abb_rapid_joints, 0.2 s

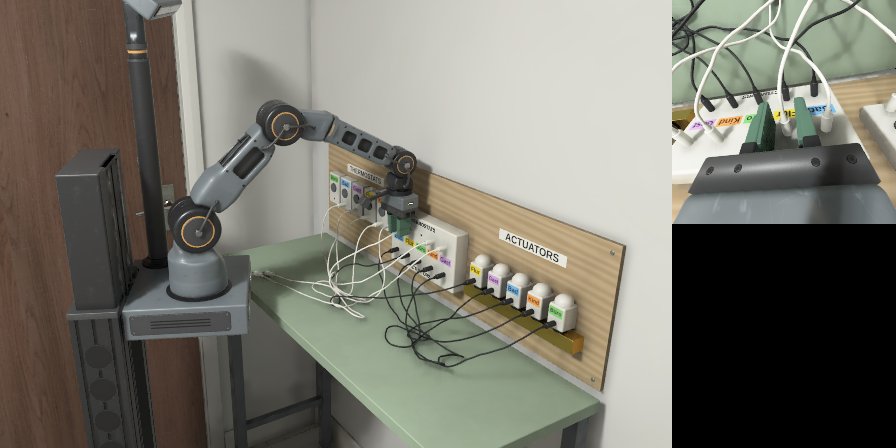R joints -15 37 80 0 60 -11, 581 137 195, 3 1 -100, -44 90 0, 27. Torso joints 576. Base. Camera 246 -1516 837, 9 93 -35, 99 -10 0
MoveAbsJ [-14.7,37.3,80.4,0.2,60.5,-11.3], vmax, fine, tool0;
g_MoveTo 26.5;
Set_torso [576.2];
Set_base [0.0,0.0,0.0];

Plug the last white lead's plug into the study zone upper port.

MoveAbsJ [-14.4,33.0,84.2,0.3,60.9,-11.6], vmax, fine, tool0;
Set_base [0.1,0.0,0.0];
